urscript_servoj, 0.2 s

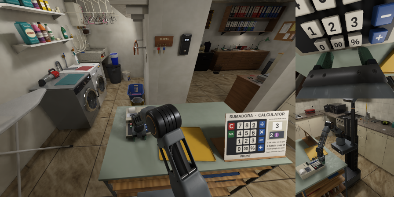R joints -22 40 99 0 42 -161, 495 179 22, -2 -1 -100, 7 -100 1, 70. Torso joints 497. Base. Camera 24 159 703, 82 -7 -57, -9 -100 0
servoj([-0.3910, 0.6959, 1.7289, -0.0056, 0.7380, -2.8154])
rq_move(64)
set_torso([0.497])
set_base([0.000, 0.000, 0.0000])

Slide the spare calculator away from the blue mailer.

servoj([-0.3897, 0.7017, 1.7231, -0.0087, 0.7231, -2.8133])
rq_move(65)
